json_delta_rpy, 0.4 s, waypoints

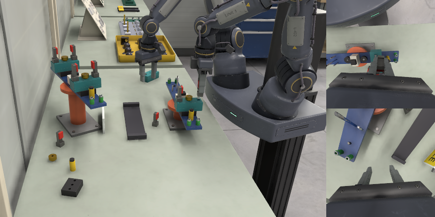R 393 -279 971, 0 0 -100, 94 33 0, 52. L 321 37 1042, 0 0 -100, 38 92 0, 17. Base. Camera 938 1017 1536, -39 -80 -45, -91 41 4

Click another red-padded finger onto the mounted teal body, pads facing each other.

{"right": {"position": {"x": -0.1, "y": -0.1, "z": 0.0}}, "left": {"position": {"x": -5.3, "y": -17.7, "z": -9.5}, "rotation": {"roll": -0.3, "pitch": -0.1, "yaw": 7.5}, "grip": 0.00}}
